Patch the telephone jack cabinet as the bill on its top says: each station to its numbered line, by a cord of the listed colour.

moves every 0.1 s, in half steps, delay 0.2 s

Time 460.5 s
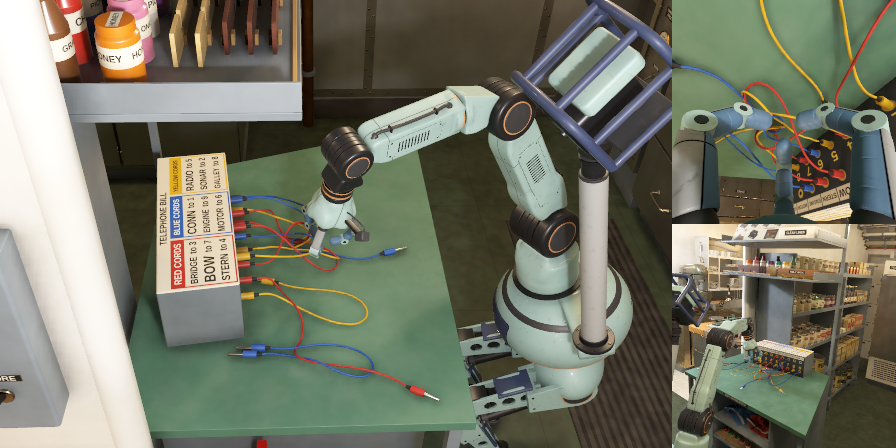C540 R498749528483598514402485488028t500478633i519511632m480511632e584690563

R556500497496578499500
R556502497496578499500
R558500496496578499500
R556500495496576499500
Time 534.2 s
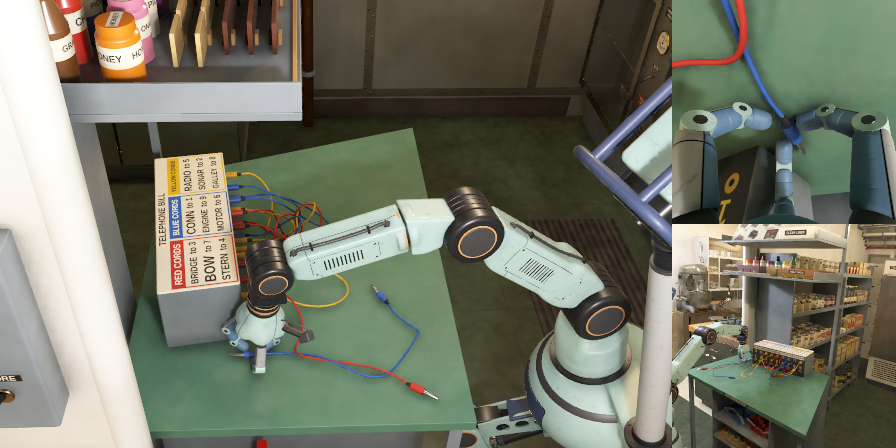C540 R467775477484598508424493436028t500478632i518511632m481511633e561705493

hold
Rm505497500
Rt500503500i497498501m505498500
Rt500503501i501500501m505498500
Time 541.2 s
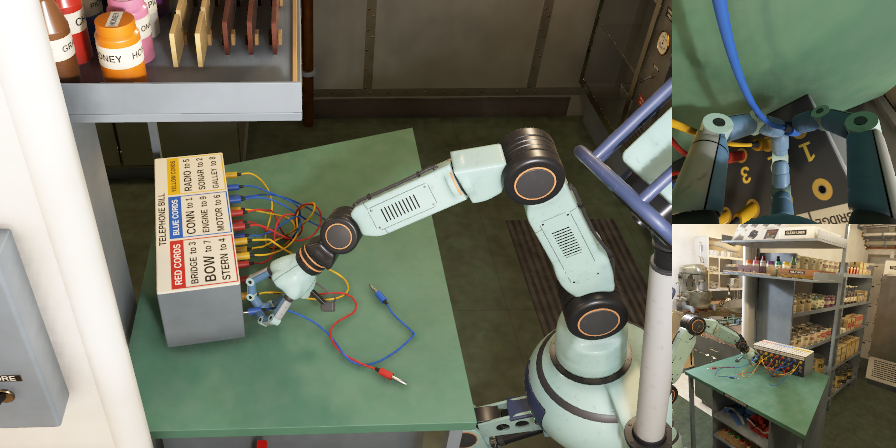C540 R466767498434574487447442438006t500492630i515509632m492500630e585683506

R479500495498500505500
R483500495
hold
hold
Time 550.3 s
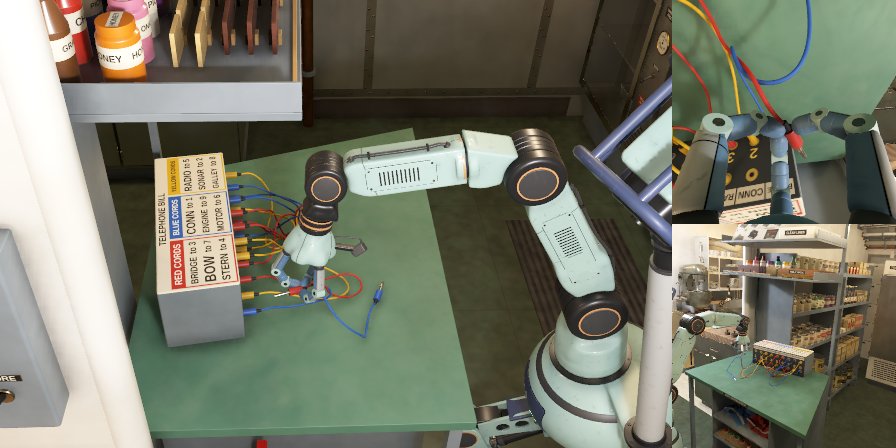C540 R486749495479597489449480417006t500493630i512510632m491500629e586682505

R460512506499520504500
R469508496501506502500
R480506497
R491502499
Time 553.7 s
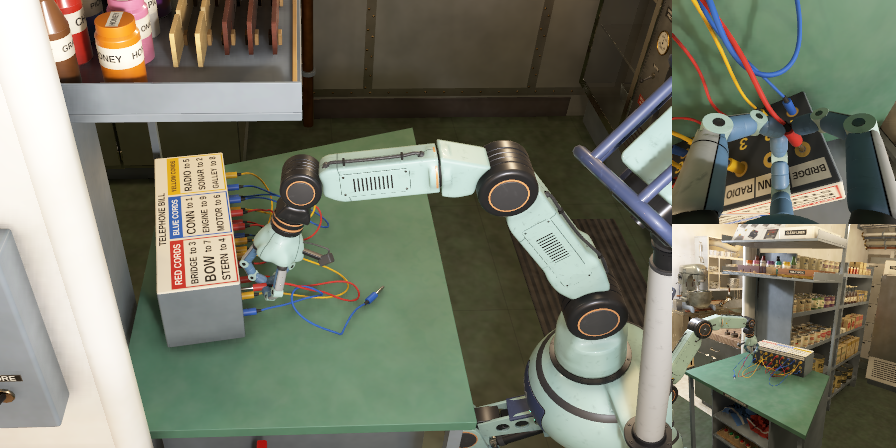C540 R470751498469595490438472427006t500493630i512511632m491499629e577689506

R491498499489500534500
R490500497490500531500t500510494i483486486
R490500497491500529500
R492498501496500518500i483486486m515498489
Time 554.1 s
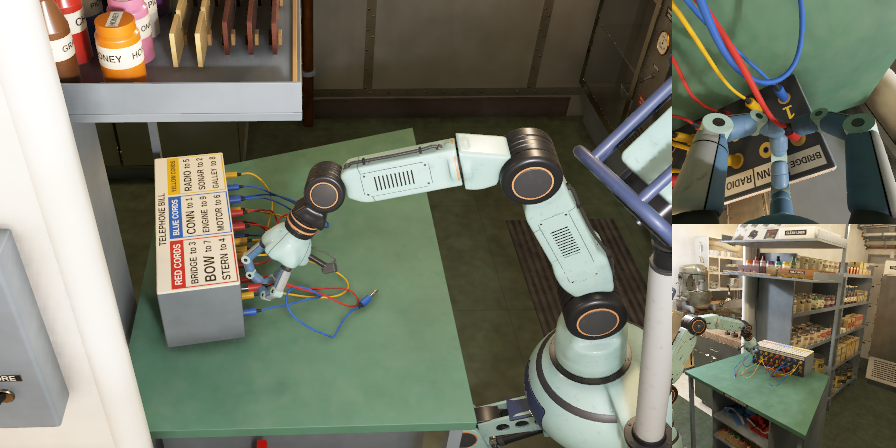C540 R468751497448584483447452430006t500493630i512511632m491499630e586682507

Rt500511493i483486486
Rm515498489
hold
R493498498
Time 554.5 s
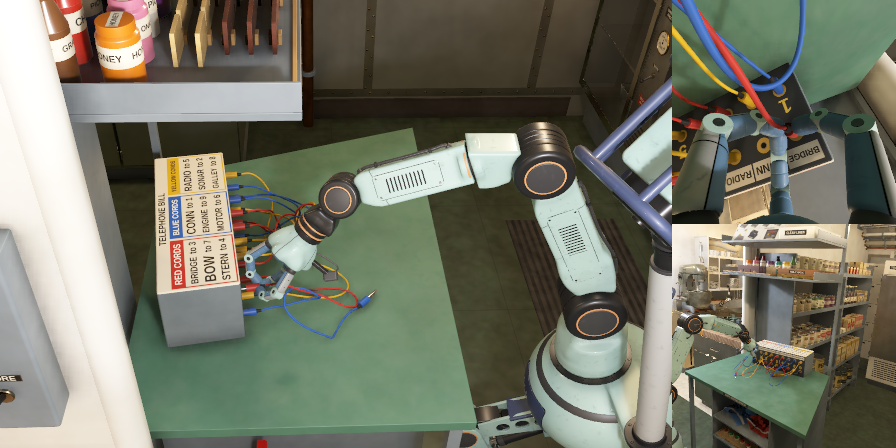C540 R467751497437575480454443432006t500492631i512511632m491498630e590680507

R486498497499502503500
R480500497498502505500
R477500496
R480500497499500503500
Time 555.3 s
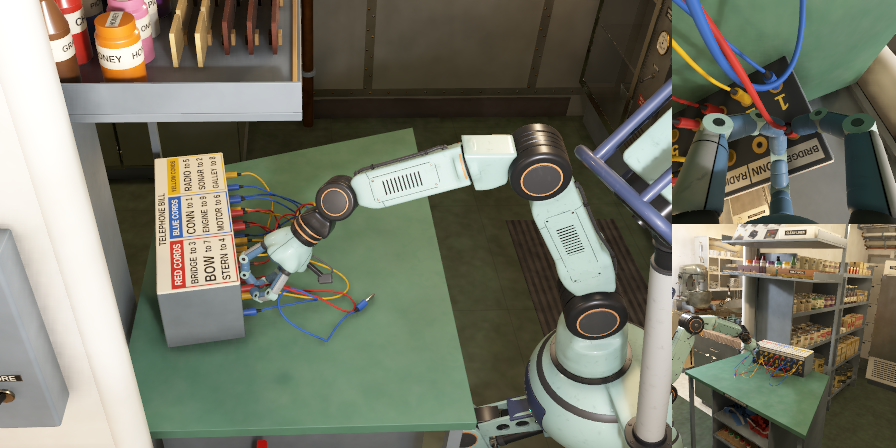C540 R464751497435573479455441433005t500492631i512510632m492498630e588681507

R503500501t500502497i491491493m504501495
R504500501t500494501i499496499m495506501
R504500501t500491501i503498500m492508502
R510500503t500491502i503498500m492509503
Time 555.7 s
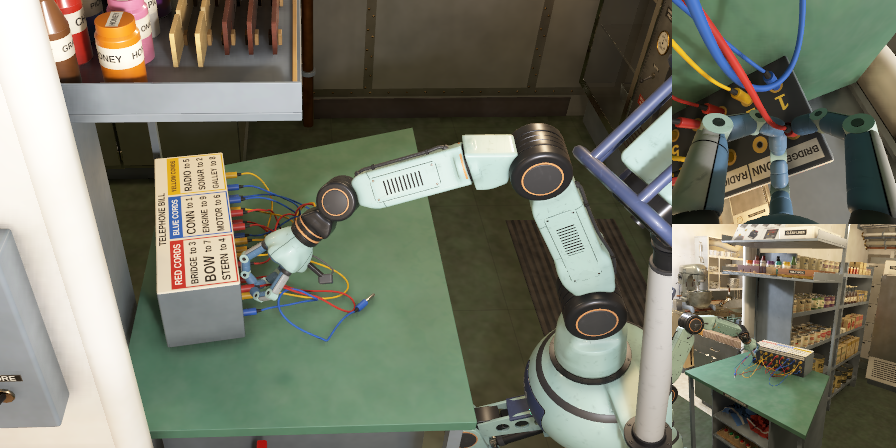C540 R464751497435573479455441433006t500492631i512510632m491498630e589681507

R515500505i503498500m495508503
R518494504t500499501i501499500m500506501
R520486503501502496500m502503500
R522470503503504486500t500501500i500501500m502500500
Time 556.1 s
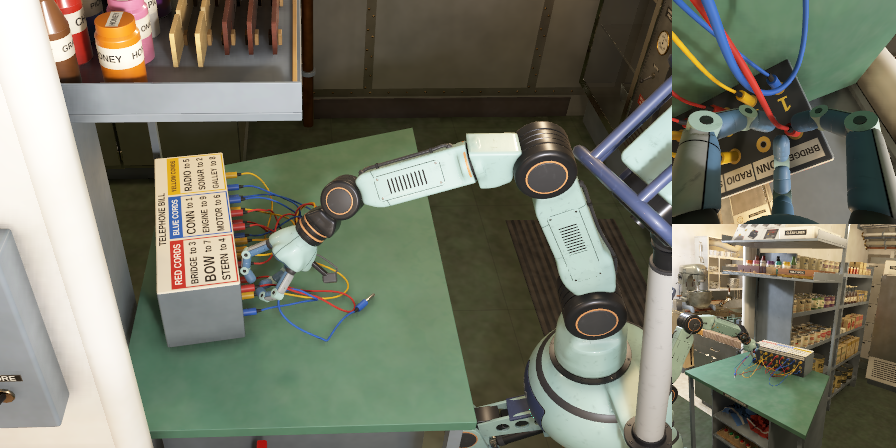C540 R467750497435573479455441433020t500482633i515508633m483507633e591680507

R522454503505508479500
R520444503506510476500
R517446505508510474500
R512456504504510477500
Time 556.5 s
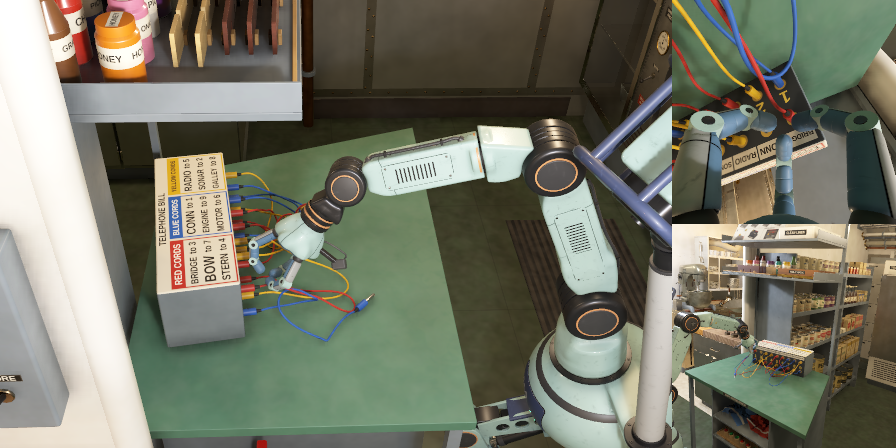C540 R472743498442580484446448434018t500483633i515509633m485508633e594679507

R507472502503508484500
R504486501
hold
hold
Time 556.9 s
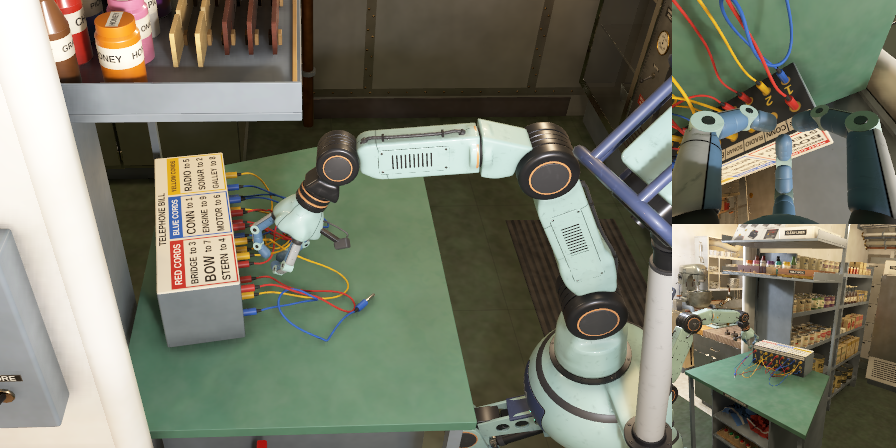C540 R475735499454588490435459436018t500483633i515509633m485508633e591680506

hold
R514506503499510498500t500495500i504502500m496503500
R532512507501524496500
R552520509502542493500
R564528511501560491500
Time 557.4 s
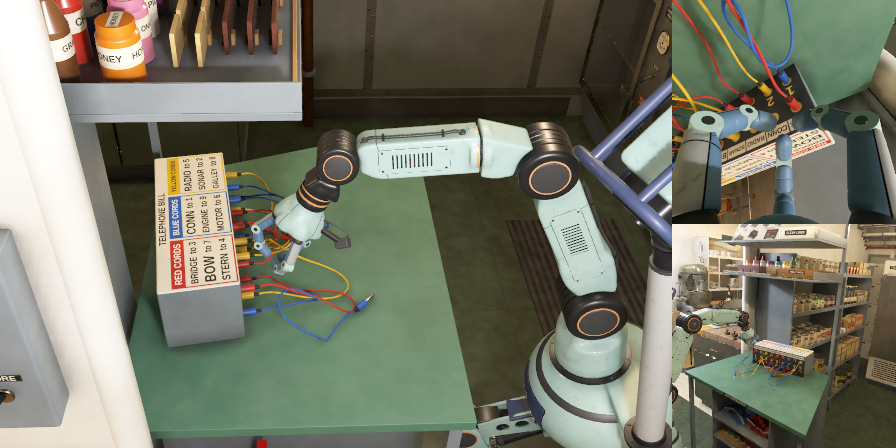C540 R476735500454588492433459438020t500482633i516509633m485509633e592679506

R561530510498572490500
R555532510496580489500
R548532510495582487500
R546532509493582488500
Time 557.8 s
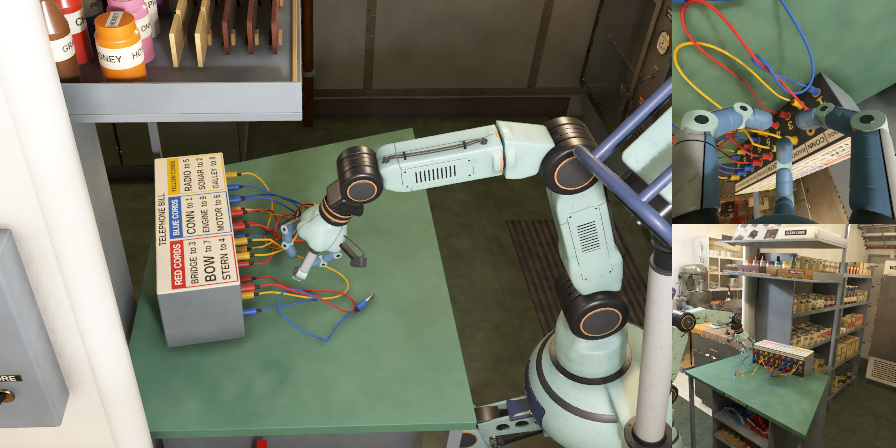C540 R488741503459591510412464471028t500478633i519511633m481511633e600676505

R545532507490582491500
R545532507490584491500
R545532507488582491500
R543532508488580496500
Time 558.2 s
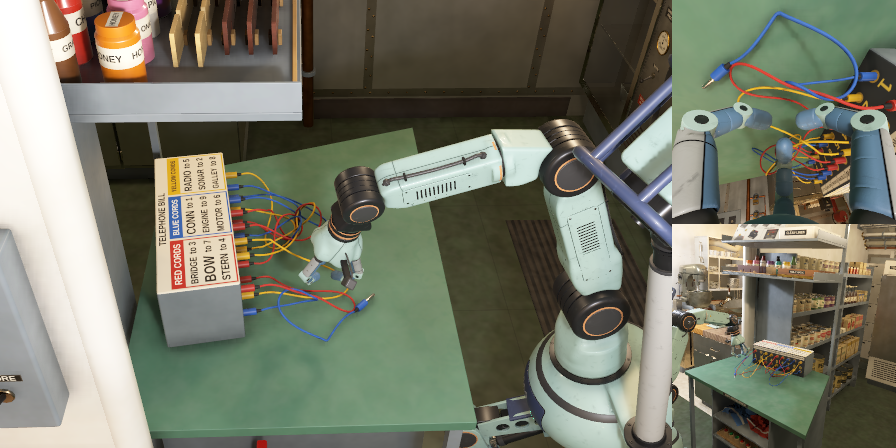C540 R499748505478595524409471530028t500478633i519511633m481511633e598677504

R543532508489580498500
R541532507487580498500
R532532506487578500500
R523530504490572502500
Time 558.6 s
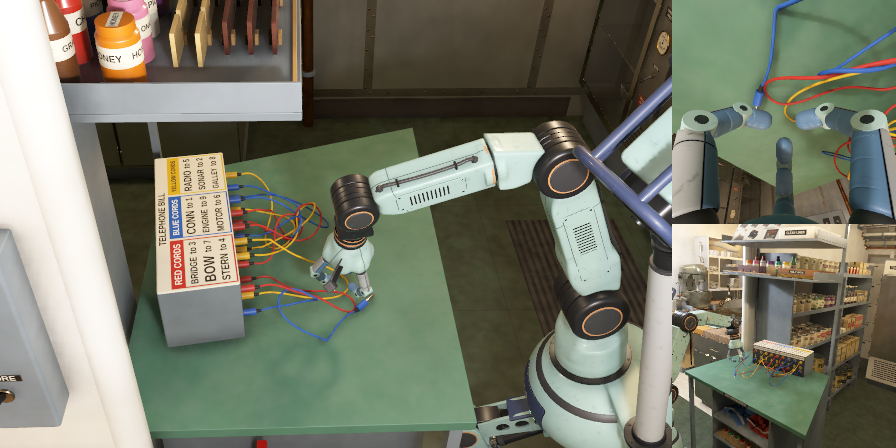C540 R510755507497597523443480580028t500478633i519511633m481511633e596678504

R513524502492554503500
R504516501494534502500
R500508500498516501500
hold
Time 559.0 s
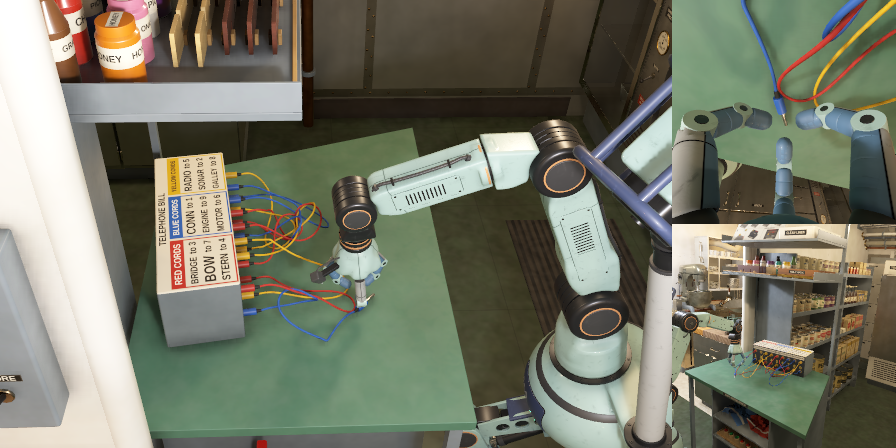C540 R515762508506599514491487599028t500478633i519511633m481511633e596678505

R500500500
hold
R502500499500502500500
R504500499500510500500
R505500496498518501500
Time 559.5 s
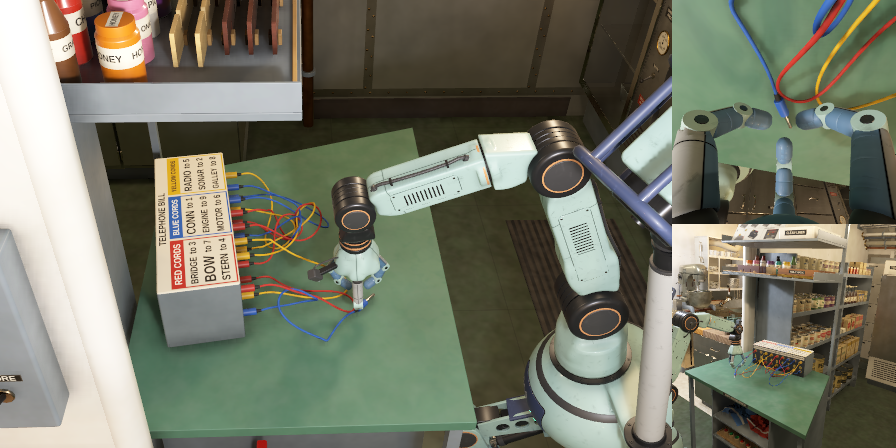C540 R515763508507599513498488599028t500478633i519511633m481511633e595678505

R507500495498524501500
R508500497500524500500
R506498498
R502498499500504500500
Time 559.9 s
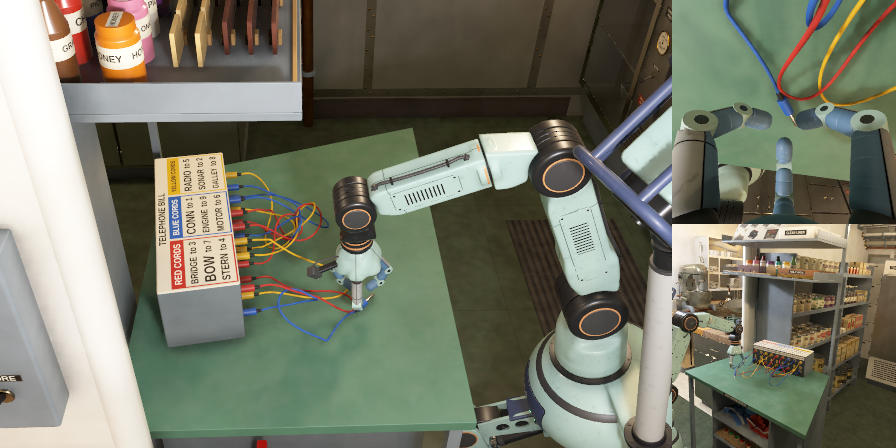C540 R516763507508599511511488599028t500478633i519511633m481511633e596678505

R500500500
hold
R500502500
R501512502500504500500
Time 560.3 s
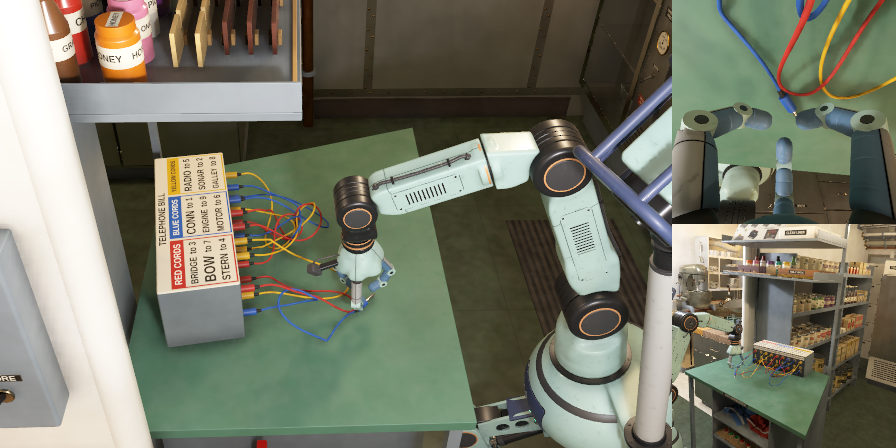C540 R517763507509599510517488598028t500478633i519511633m481511633e596678505

R504526505500506500500
R507542508500508500500
R507550508500510500500
R503542503
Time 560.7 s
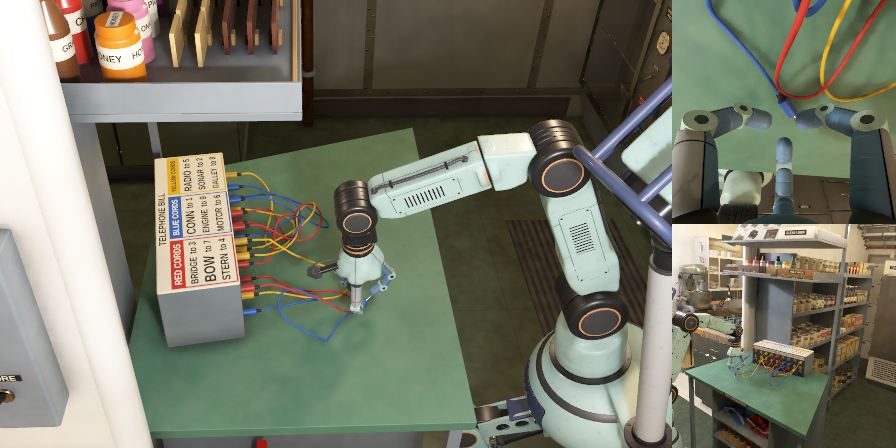C540 R518767507509599510520488597028t500478633i519511633m481511633e595678505

R499530498
R496518495
R493508492500500500500
R493506492
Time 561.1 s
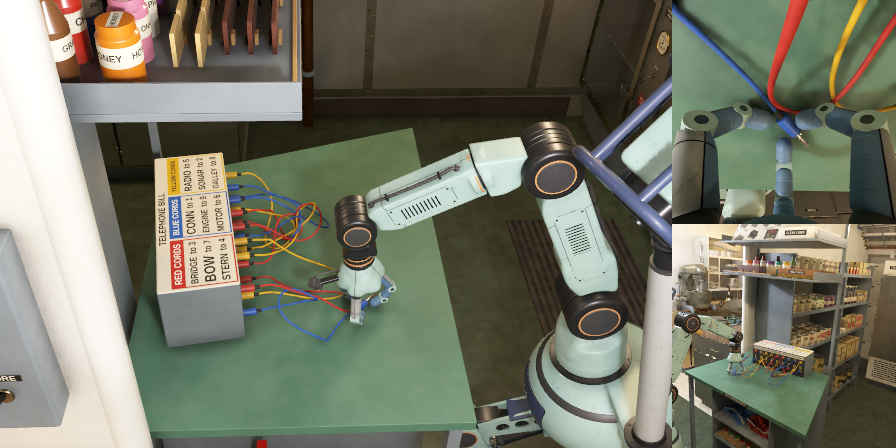C540 R518775508510599510523488597028t500478633i519511632m481511633e593679505

hold
R497506497
Rt500498501i503499502
Ri504498502
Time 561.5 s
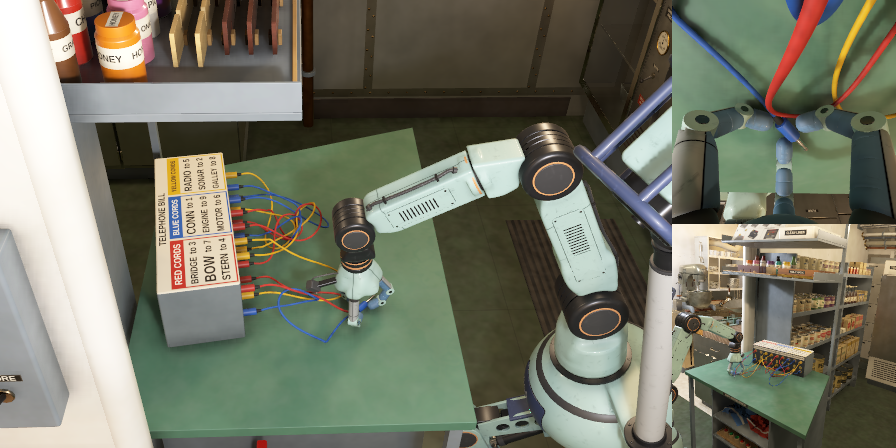C540 R517775507509599510523488597026t500479632i517512631m481511633e592680505

hold
Rt500497502
Ri505498503
Rt500503502i500496503m504497500
R499504498t500504501i498497501
Ri497497501m505497500
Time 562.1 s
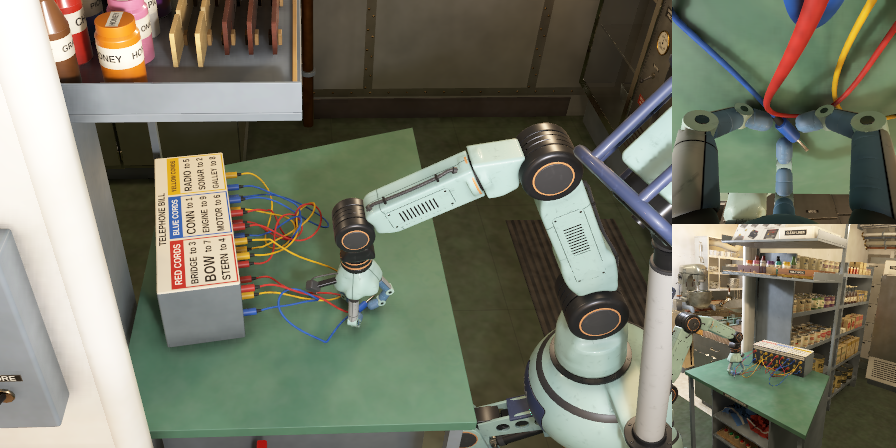C540 R517775507509599510523488597026t500479632i517512631m481511633e592680505

Rt500504500i497496501m505497500
Rt500504500i501499501m505497500
R502504499t500504500m505497499
Rt500504500m500500499
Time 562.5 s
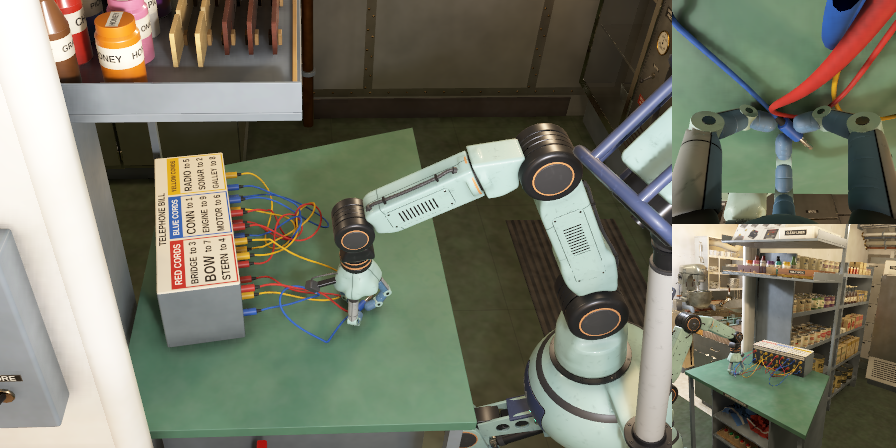C540 R517775507509599510523488597017t500484633i515510632m487507633e592680505

Rt500505499
Rt500505500
Rt500505500
Rt500505500
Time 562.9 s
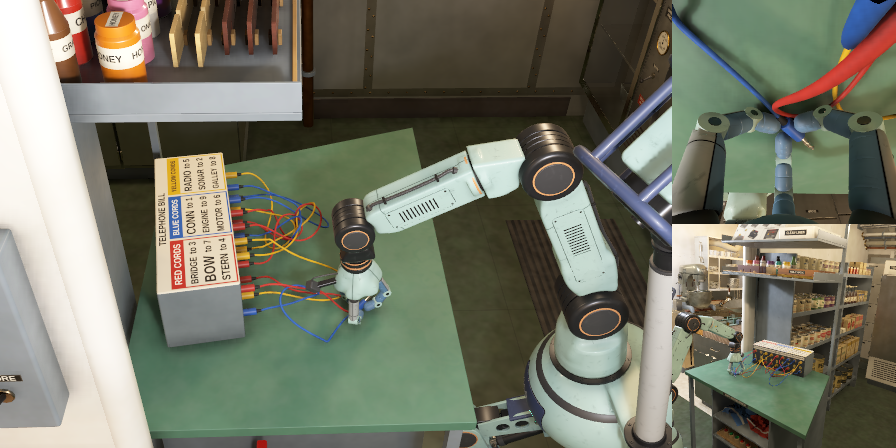C540 R517775507509599510523488597014t500488633i516511632m488507633e592680505

Rt500504496i495495497m507497496
Rt500509492i488491492m514493491
Rt500513489i482488487m518490486
R500494500m515492488
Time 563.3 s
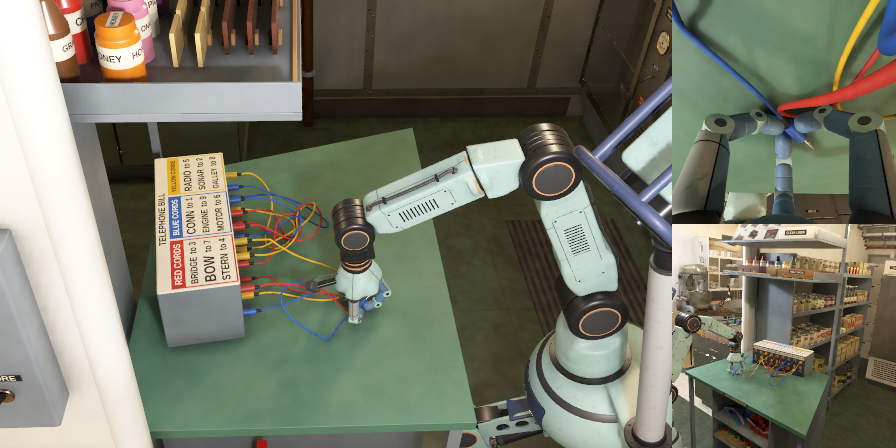C540 R517775507509599510523488597010t500492632i516511632m490505631e592680505

R500480500t500510493
R499460503t500507495i488490492m511497492
R498446507i489490493m510498493
R498442511t500507495
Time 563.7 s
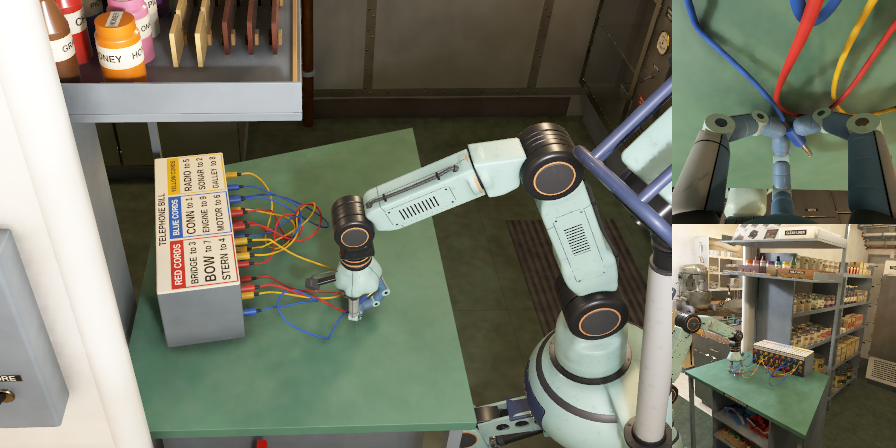C540 R517772507510599510523488597006t500494631i513512631m492501630e592679505

R497444516
R498456513
R499472509500500500500
R499486504
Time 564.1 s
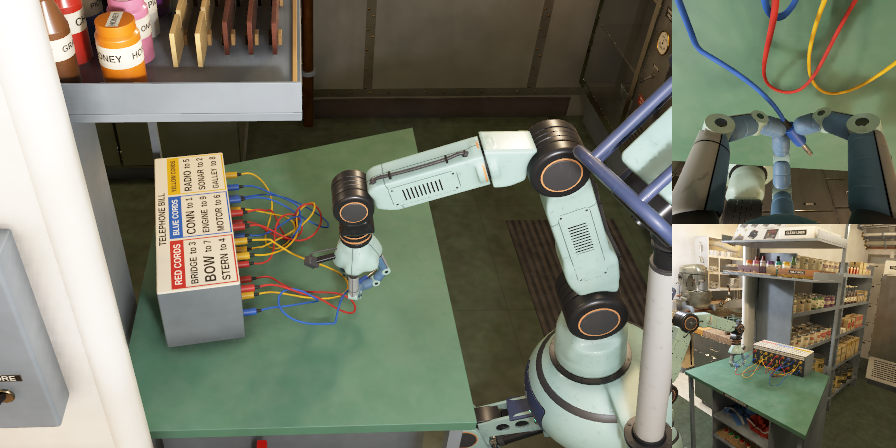C540 R516760509509599510523488597006t500494631i514512631m492501630e595678506

hold
hold
hold
R496496499500488500500
R492492501500474500500
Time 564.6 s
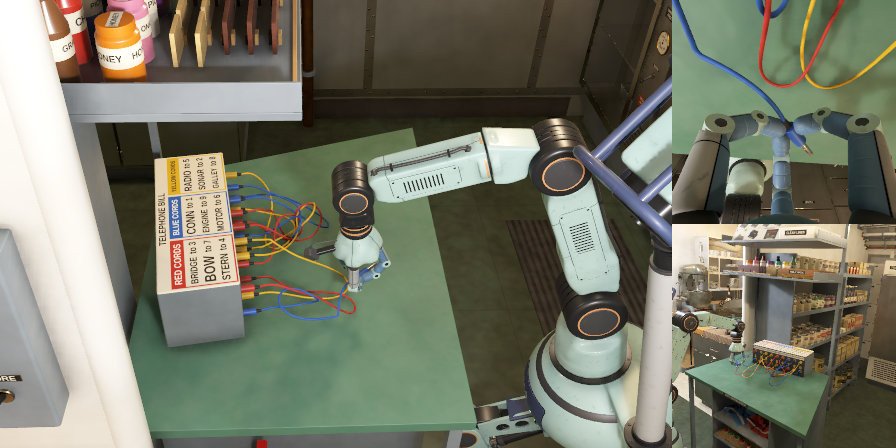C540 R516757510509599510523488597006t500494631i514512631m492501630e596678506

R488484502500456500500
R485478505500438500500
R481474507500428500500t500508495i488489492m511497493
R479472506500424500500t500509494i486488490m513496491
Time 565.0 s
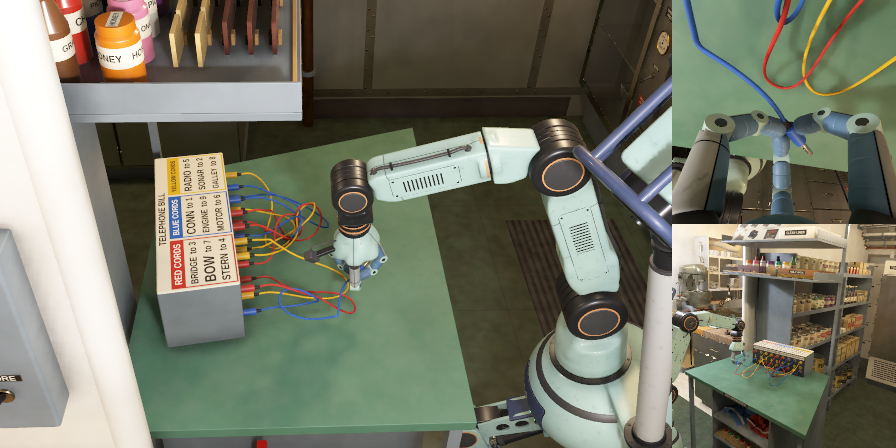C540 R515755510507599511504488599006t500494631i514512631m492501630e596678506

R478472504500420500500t500510493i485487489m514495489
R476474504500420500500t500511492i484487488m515495488
R470480506501420502500
R466488506500422506500
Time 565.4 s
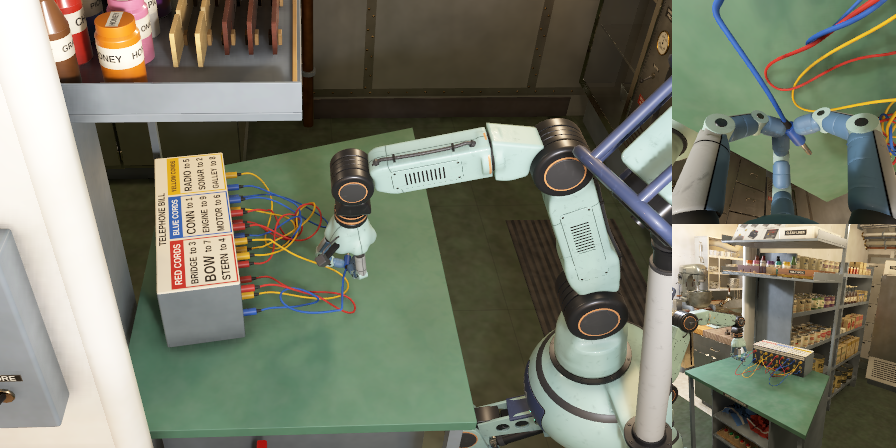C540 R510749511500599514449488586006t500494631i513512632m492501631e597677506

R459496504499422509500
R452504502497422510500
R448510502496422512500t500510493i486488490m514496490
R446512503496422512500t500509494i488489491m512497491
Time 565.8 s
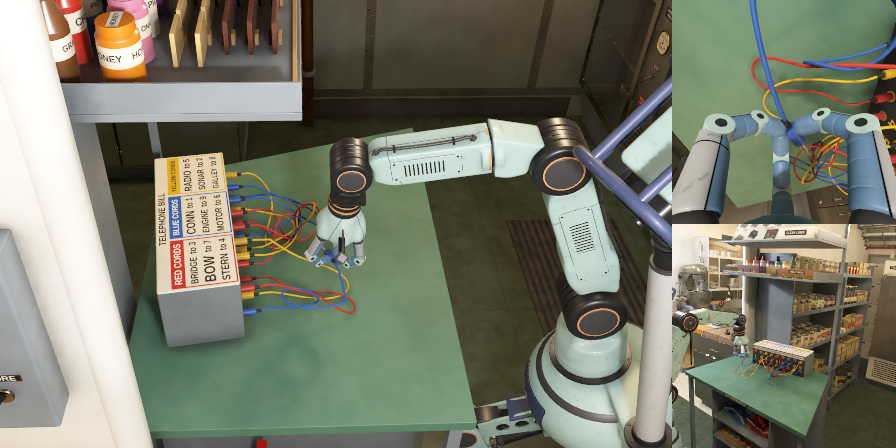C540 R502746512489599510410485542006t500494631i513512632m491501631e596678506

R446512503493422511500m512497492
R443512501491422510500t500508495i489489492
R445512501492434507500t500509494i488489491
R449512499494446506500
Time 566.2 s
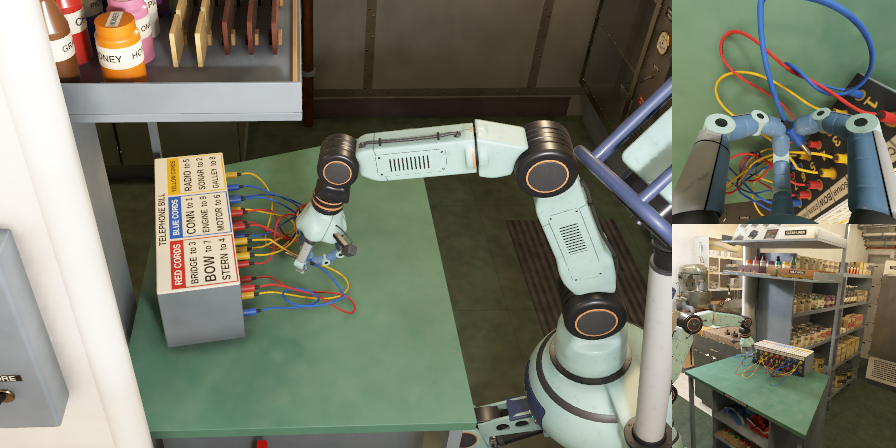C540 R490749512479598496403478485006t500494631i513512632m491501631e590680508

R449512495495464504500i489489492
R456510495496482501500t500508494
R468508493
R479506495
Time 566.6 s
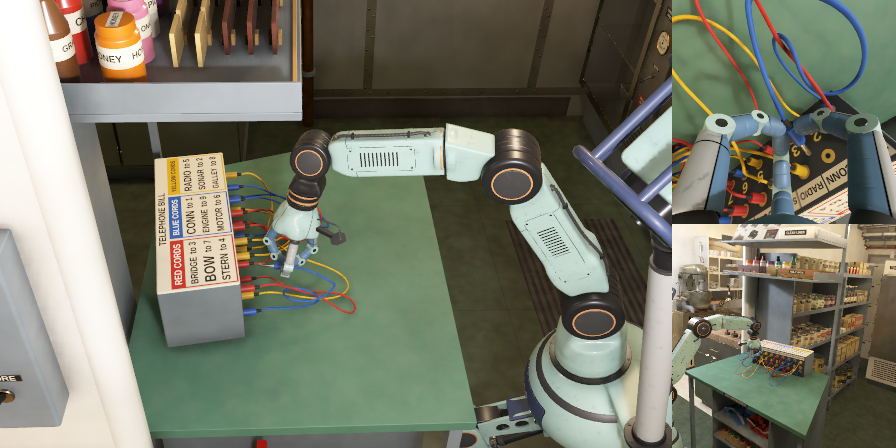C540 R478751511479596483418473450006t500494632i513512632m491501631e578688511

R491502499501500502500
hold
hold
R500500500
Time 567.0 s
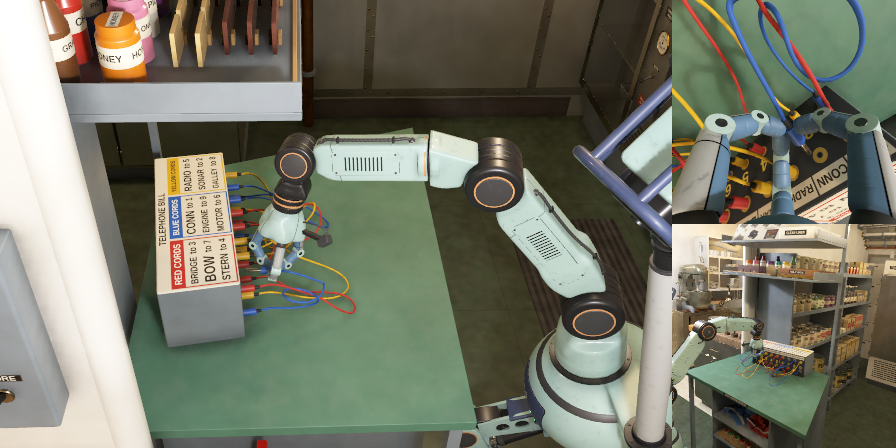C540 R473753510479596481419473447006t500493632i513512632m492501631e573692512

R500500500500498500500
R500502500499488503500
R499504498499478504500
R495502498499484503500
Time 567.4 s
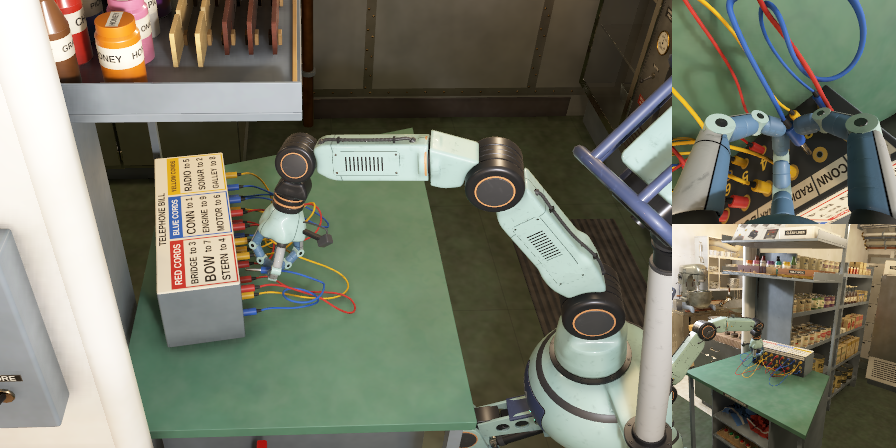C540 R473753510479596481420472447006t500493632i513512632m492501631e573692512

R489500498
R487500498
R486498497
R486496497
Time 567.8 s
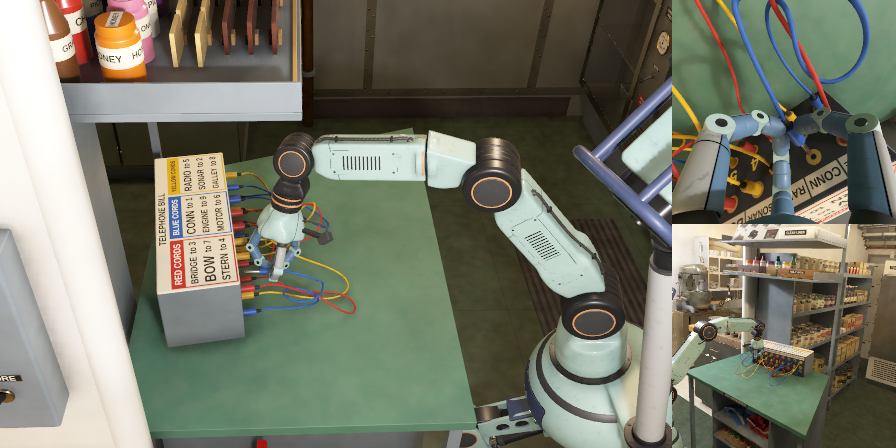C540 R472753510480595478426470439006t500493632i513512632m492501631e571693512

R489498498
hold
hold
hold
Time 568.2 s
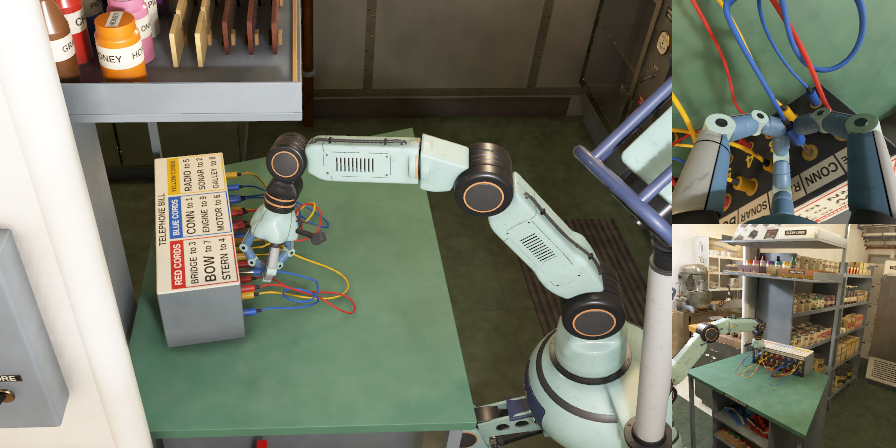C540 R469752509480596478426471439006t500493632i513512632m492501631e569695512

R498496501
R496494499499500503500
R496492499499502509500i488489491
R497492499499502515500
R496494499497504522500
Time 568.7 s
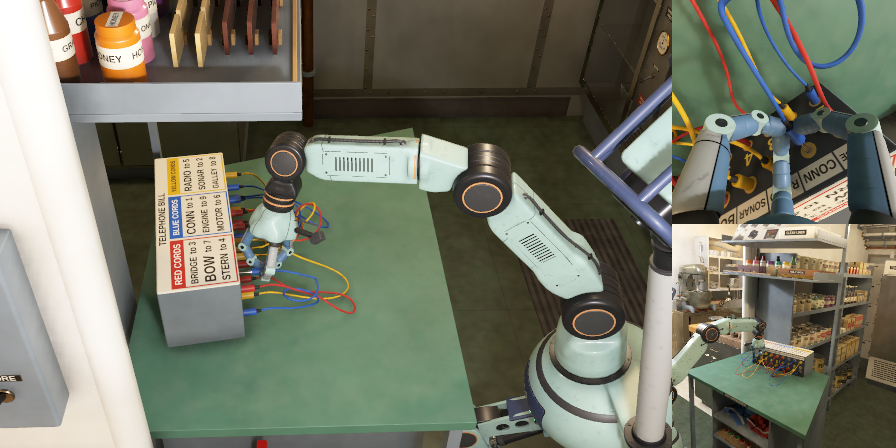C540 R469752509479595478427470439006t500493632i513512632m491501631e568695512

R493498498494504525500t500510493i486488489m513496490
R491500499495504527500t500511492i484487488m515496489
R489500498496506529500t500512491i483486486m516495487
R489500498495506527500
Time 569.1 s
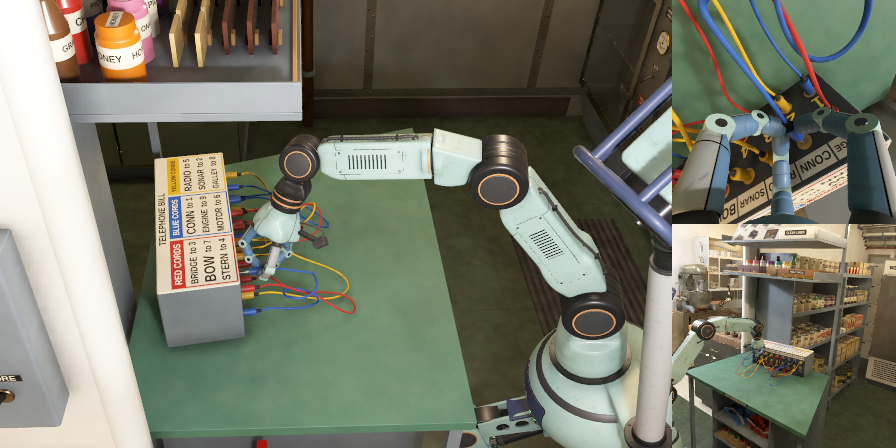C540 R467751509465591476430458442006t500493632i514512633m492501631e575689512

R489500498496504523500t500513491
R491498499497502514500
Rm516496487
hold
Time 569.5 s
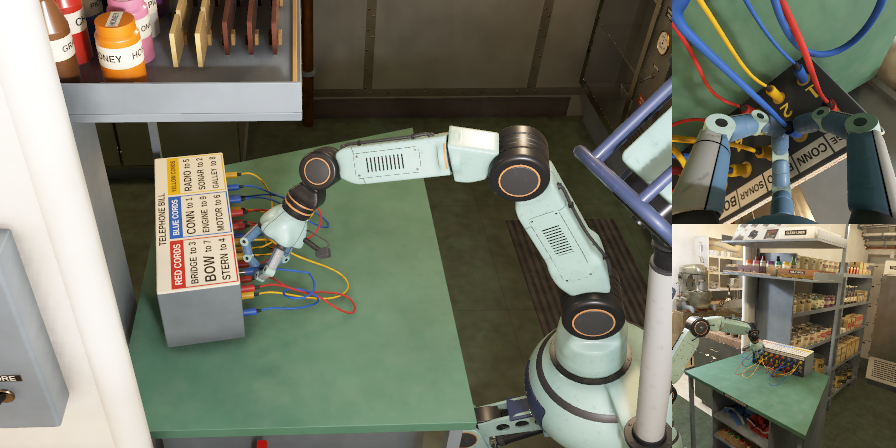C540 R465751508447581475438443446005t500493632i514511633m492500631e583685511

hold
hold
R487498498501502502500
R480500497499502504500
R477500496499502504500
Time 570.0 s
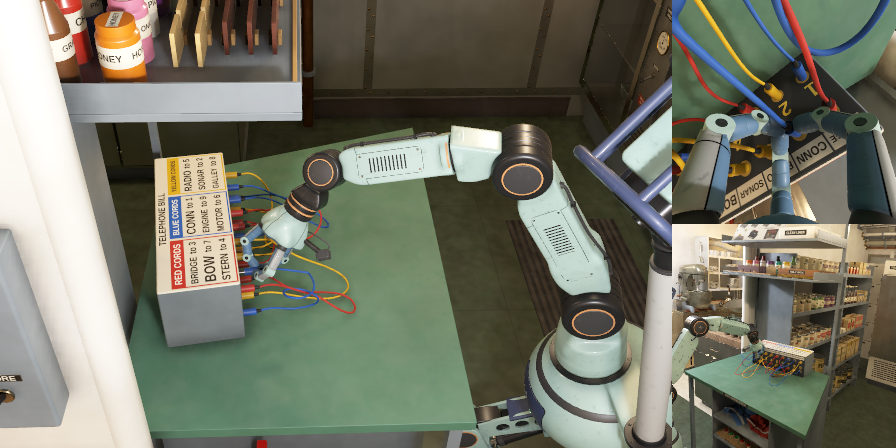C540 R465751508446580474439441447006t500493632i514511633m492500631e583684511

R477500496499502504500
hold
R490500497
hold
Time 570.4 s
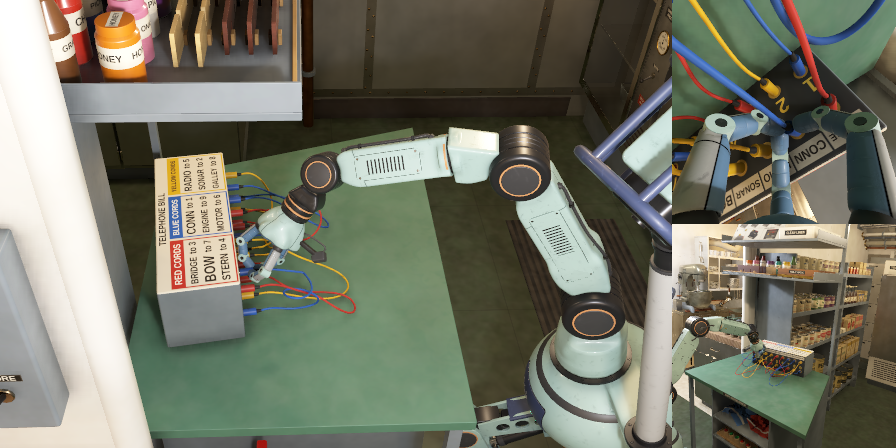C540 R462751508443578475440439447006t500493632i514510633m492500631e582685511

hold
R489498498499500504500
R487500498498502507500
hold
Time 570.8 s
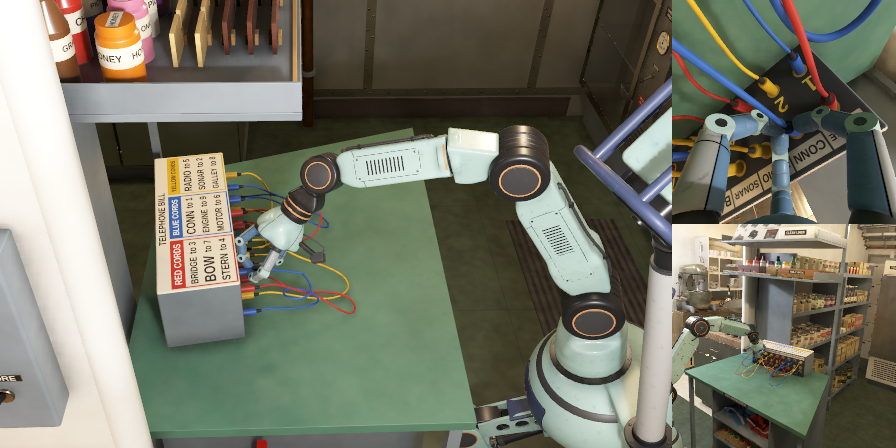C540 R462751508442578475441439447006t500493632i514510633m492499631e582685511

hold
R496498499m515495487
R500498500t500508494i486490490m510497491
R502498499t500498498i494495496m501503498
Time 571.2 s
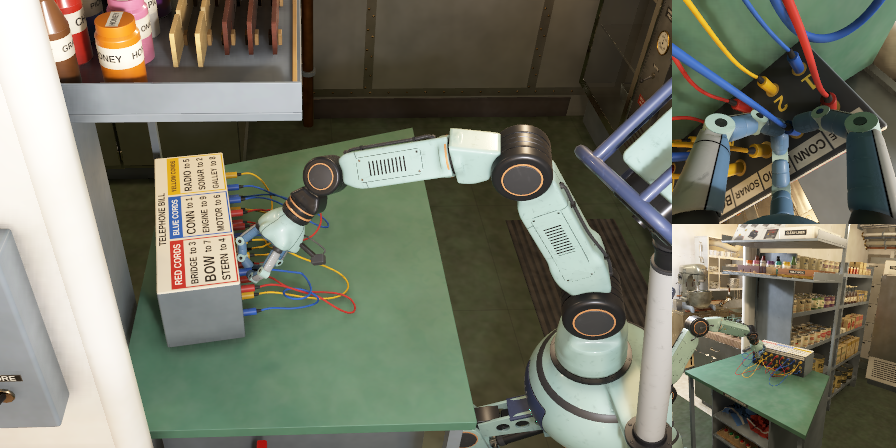C540 R462751508440576475442437448006t500493632i514510633m492499631e583684511

R504498501t500491500i500498499m494507501
R509500501t500491501i501498500m493507502
R516498503t500492502m494507502
R523490504503498497500t500497501m497505501
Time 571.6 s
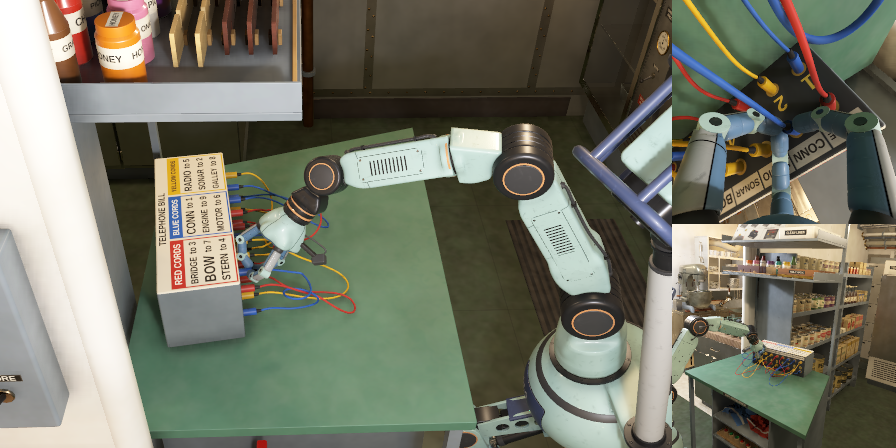C540 R462750508440576475442437448012t500487632i514510633m488503631e584684511

R527476505506498494500m500503500
R527452503516496486500m501501500
R525434504525496480500
R520436503525498480500
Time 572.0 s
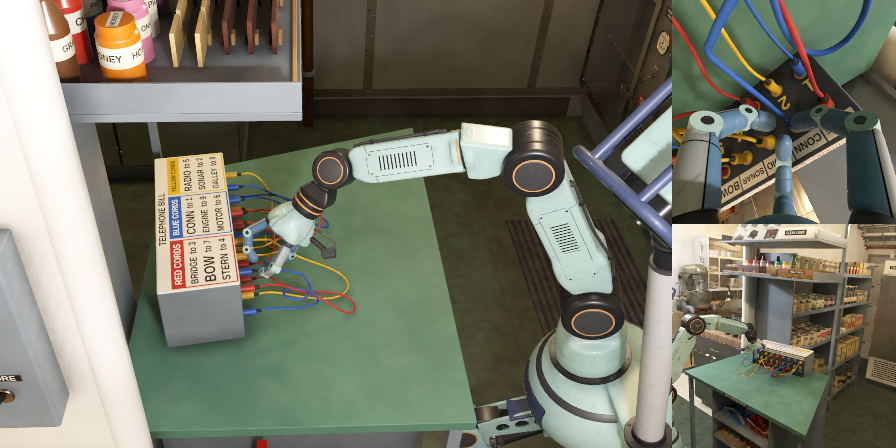C540 R468747509443579477441441445019t500483633i515508633m485509633e588682510

R514454503520500484500
R507476502511500490500
hold
hold
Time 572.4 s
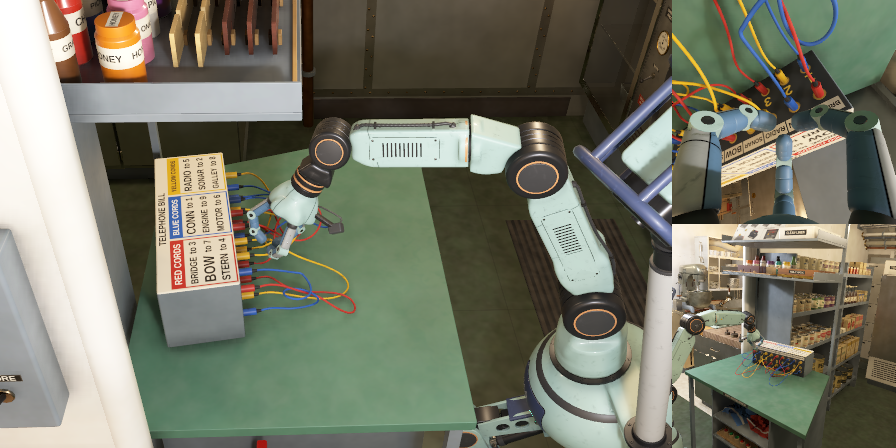C540 R472735510453588490435458436019t500483633i515508633m485509633e588681509

R500500500
R501500502t500495500i505503500m495503500
R508494510503498503500t500484502i514509502m485508502
R518488521508494505500m486508502
R534476536513490508500
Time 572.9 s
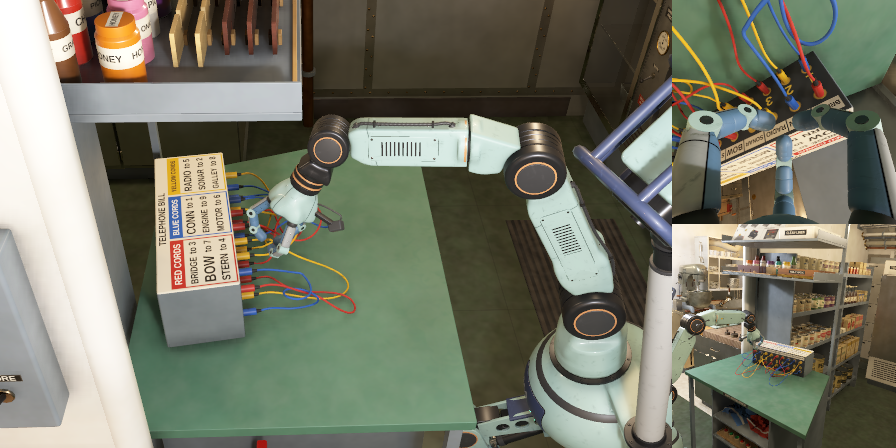C540 R472735511454588491435459436024t500480633i517510633m483510633e588682509

R546468551516486509500t500496500
R553464559519484512500
R557464563520484514500i501500500
R556464561520484514500
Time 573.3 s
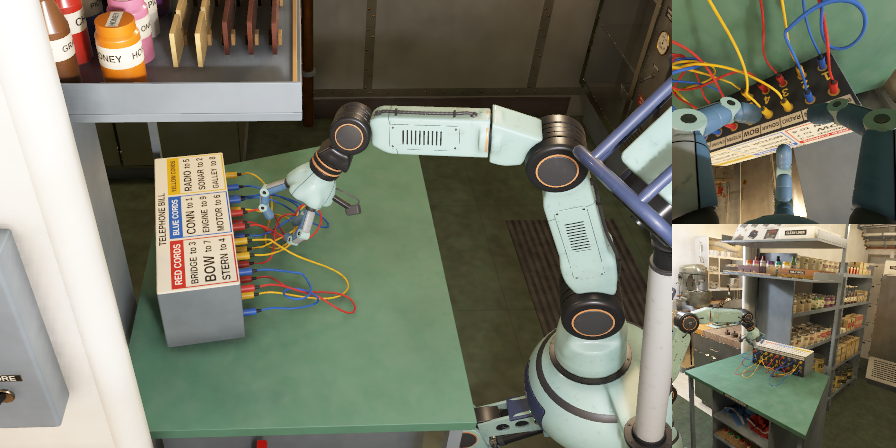C540 R480729520449586495444462426051t500466635i529517635m471517635e596678509

R550466556517484513500
R536474542512488510500
R522484526508492505500
R511492513505496502500
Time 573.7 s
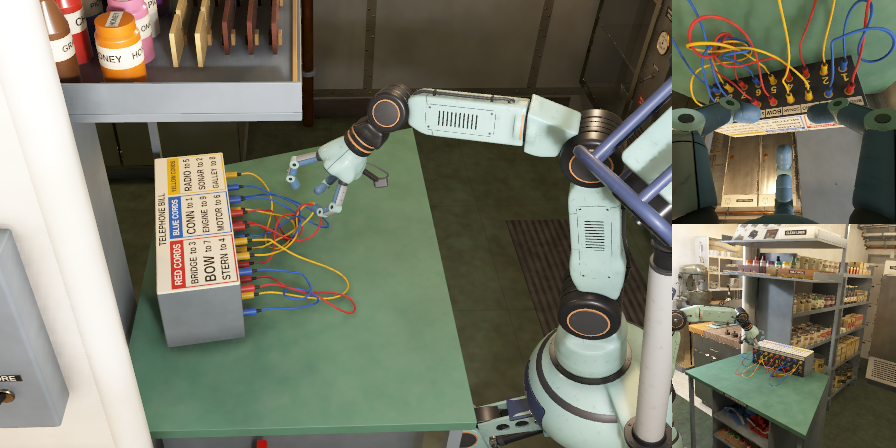C540 R491721533440580499458467416052t500466635i529517635m471517635e610673506

hold
hold
hold
hold
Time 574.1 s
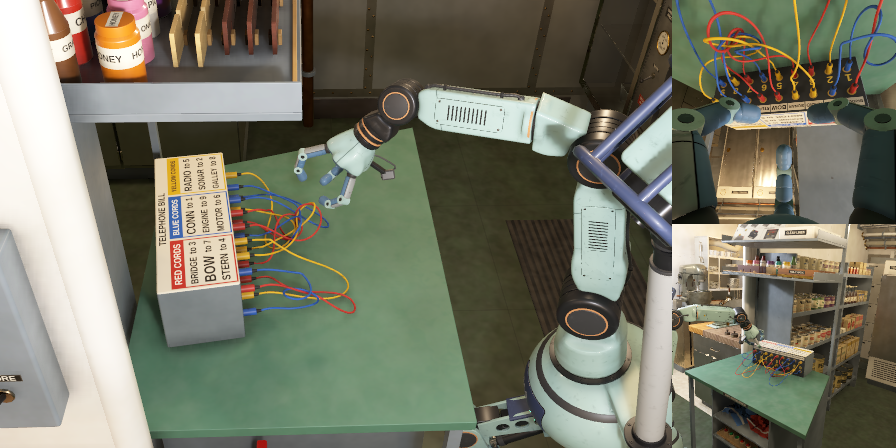C540 R493719536438578500461469414052t500466635i529517635m471517635e614673505

hold
hold
hold
hold
